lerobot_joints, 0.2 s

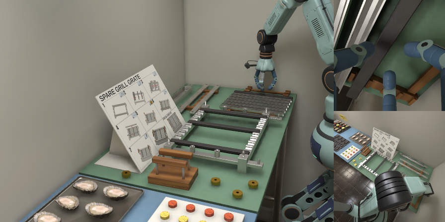R joints 56 18 116 14 43 43, 226 -344 63, 1 4 -100, -33 -94 -4, 41, tips 0 -28 146, 24 14 146, -24 14 146. Torso joints 230. Base. Camera 424 1450 664, 15 -91 -38, -99 -15 -4
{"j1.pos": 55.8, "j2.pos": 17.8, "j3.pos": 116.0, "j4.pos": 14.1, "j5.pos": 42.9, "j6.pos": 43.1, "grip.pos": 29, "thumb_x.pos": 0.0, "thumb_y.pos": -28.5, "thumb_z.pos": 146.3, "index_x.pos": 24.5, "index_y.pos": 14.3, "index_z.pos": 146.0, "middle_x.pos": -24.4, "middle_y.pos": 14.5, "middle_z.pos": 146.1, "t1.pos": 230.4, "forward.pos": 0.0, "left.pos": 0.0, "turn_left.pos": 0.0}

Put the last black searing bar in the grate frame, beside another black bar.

{"j1.pos": 55.4, "j2.pos": 19.6, "j3.pos": 116.3, "j4.pos": 14.7, "j5.pos": 40.9, "j6.pos": 43.2, "grip.pos": 24, "thumb_x.pos": 0.0, "thumb_y.pos": -26.9, "thumb_z.pos": 146.2, "index_x.pos": 22.0, "index_y.pos": 12.7, "index_z.pos": 145.2, "middle_x.pos": -22.0, "middle_y.pos": 12.4, "middle_z.pos": 145.4, "t1.pos": 230.4, "forward.pos": 0.1, "left.pos": 0.0, "turn_left.pos": 0.0}
